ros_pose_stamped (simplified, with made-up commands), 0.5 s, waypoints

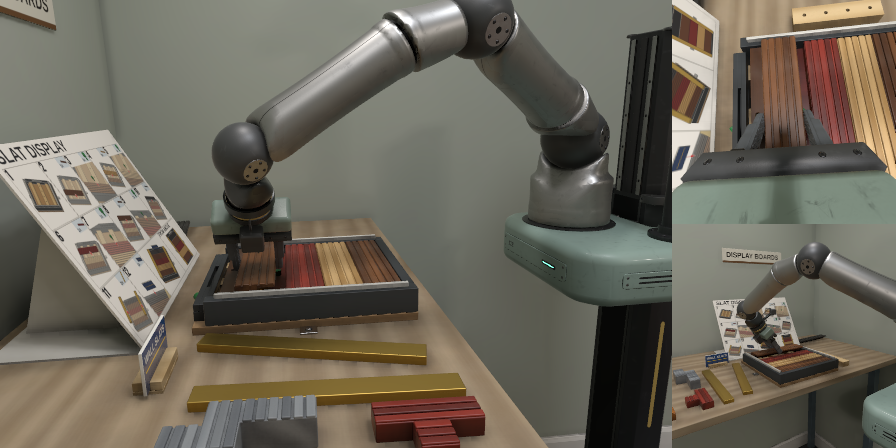R 634 117 912, -1 -58 -81, -100 2 0, 55. Base. Camera 598 884 1150, -11 -97 -23, -99 12 -3
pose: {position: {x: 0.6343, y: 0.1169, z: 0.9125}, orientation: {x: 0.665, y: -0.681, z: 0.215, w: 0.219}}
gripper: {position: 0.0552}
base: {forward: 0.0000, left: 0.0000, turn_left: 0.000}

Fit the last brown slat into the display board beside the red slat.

pose: {position: {x: 0.6343, y: 0.1168, z: 0.8995}, orientation: {x: 0.662, y: -0.684, z: 0.214, w: 0.220}}
gripper: {position: 0.0702}
